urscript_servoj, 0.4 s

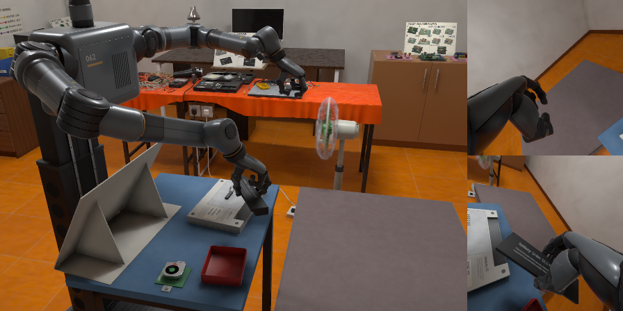R joints 72 39 -91 96 57 -41 41, 573 33 957, -9 -6 -99, 70 70 -10, 43, tips 17 17 123, 26 77 125, 6 77 124, -14 43 56. L joints 0 87 -2 115 63 -59 40, 553 441 1130, 1 1 -100, -99 -14 -1, 7, tips 17 -30 107, 25 -63 109, 6 -44 75, -13 -40 67. Torso joints 781. Base. Camera 1025 -910 1558, -42 80 -42, 89 46 -2
servoj([1.2524, 0.6887, -1.5879, 1.6730, 0.9893, -0.7157, 0.7195]) # right
rq_move(140) # right
set_thumb([0.017, 0.017, 0.123]) # right
set_index([0.026, 0.077, 0.125]) # right
set_middle([0.006, 0.077, 0.124]) # right
set_ring([-0.014, 0.043, 0.056]) # right
servoj([-0.0017, 1.5171, -0.0433, 2.0158, 1.0926, -1.0246, 0.7051]) # left
rq_move(236) # left
set_thumb([0.017, -0.030, 0.107]) # left
set_index([0.025, -0.063, 0.109]) # left
set_middle([0.006, -0.044, 0.075]) # left
set_ring([-0.013, -0.040, 0.067]) # left
set_torso([0.781])
set_base([0.000, 0.000, 0.0000])

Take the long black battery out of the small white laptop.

servoj([1.2679, 0.8316, -1.6482, 1.7868, 1.2058, -0.5678, 0.2967]) # right
rq_move(180) # right
set_thumb([0.021, 0.054, 0.112]) # right
set_index([0.024, 0.058, 0.120]) # right
set_middle([0.006, 0.058, 0.118]) # right
set_ring([-0.013, 0.043, 0.056]) # right
servoj([-0.0056, 1.5182, -0.0389, 2.0177, 1.0927, -1.0247, 0.7059]) # left
set_middle([0.006, -0.044, 0.076]) # left
set_base([0.000, 0.000, 0.0004])
